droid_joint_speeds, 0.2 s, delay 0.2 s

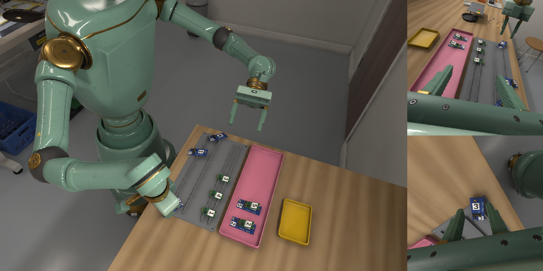R joints 62 54 -32 86 125 -138 -1, 533 -405 56, -4 14 -99, -95 31 8, 41. L joints 78 15 -60 69 -94 62 -68, 633 -67 118, 11 -88 -46, -99 -12 -1, 81. Torso joints 220. Camera 785 -662 732, -30 60 -74, 89 45 0

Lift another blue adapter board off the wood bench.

[-0.02, 0.01, 0.00, -0.11, 0.07, 0.06, 0.06, 0.63, 0.00, 0.00, 0.00, 0.00, 0.00, 0.00, 0.00, 0.26, 0.000]
